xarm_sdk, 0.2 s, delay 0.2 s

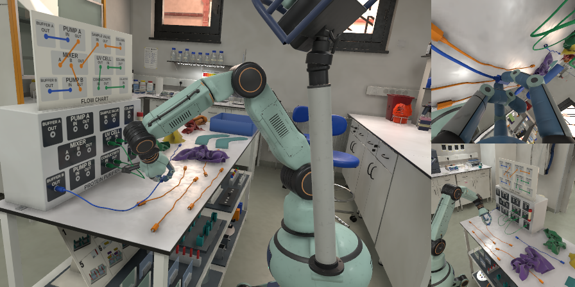R 438 80 67, 5 -67 -74, 6 -73 68, 18, tips 0 28 102, 11 -1 141, -12 -3 142. Base. Camera 10 928 455, 27 -93 -25, -95 -29 8
arm.set_servo_cartesian([438.2, 80.0, 66.9, 137.5, 0.3, 4.3])
arm.set_gripper_position(108)
arm.move_thumb(0.0, 28.3, 102.1)
arm.move_index(10.6, -0.8, 141.4)
arm.move_middle(-11.9, -2.9, 141.7)
base.move(0.0, 0.0, 0.0)

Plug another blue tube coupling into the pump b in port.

arm.set_servo_cartesian([470.4, 113.3, 97.2, 140.5, 0.3, 21.7])
arm.set_gripper_position(93)
arm.move_thumb(0.0, 28.2, 102.2)
arm.move_index(-9.3, -4.8, 128.6)
arm.move_middle(8.1, -4.9, 130.3)
base.move(0.2, 0.0, 0.0)
